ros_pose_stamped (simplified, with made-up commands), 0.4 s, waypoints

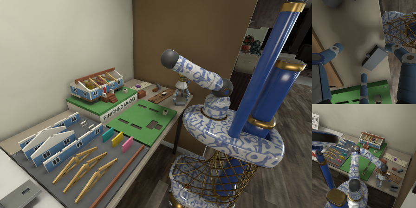R 342 -166 31, 0 1 -100, -67 74 1, 104, tips 0 -60 147, 52 30 147, -52 30 147. Base. Camera 52 821 558, 39 -77 -51, -87 -48 7
pose: {position: {x: 0.3419, y: -0.1662, z: 0.0306}, orientation: {x: -0.359, y: 0.933, z: 0.003, w: 0.001}}
gripper: {position: 0.1038}
thumb: {thumb_x: 0.0000, thumb_y: -0.0602, thumb_z: 0.1468}
index: {index_x: 0.0519, index_y: 0.0298, index_z: 0.1470}
middle: {middle_x: -0.0516, middle_y: 0.0298, middle_z: 0.1470}
base: {forward: 0.0000, left: 0.0000, turn_left: 0.000}

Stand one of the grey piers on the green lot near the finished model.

pose: {position: {x: 0.3435, y: -0.1669, z: 0.0029}, orientation: {x: -0.330, y: 0.944, z: -0.001, w: 0.003}}
gripper: {position: 0.1042}
thumb: {thumb_x: 0.0000, thumb_y: -0.0608, thumb_z: 0.1467}
index: {index_x: 0.0523, index_y: 0.0299, index_z: 0.1470}
middle: {middle_x: -0.0520, middle_y: 0.0299, middle_z: 0.1470}
base: {forward: -0.0001, left: 0.0000, turn_left: 0.000}
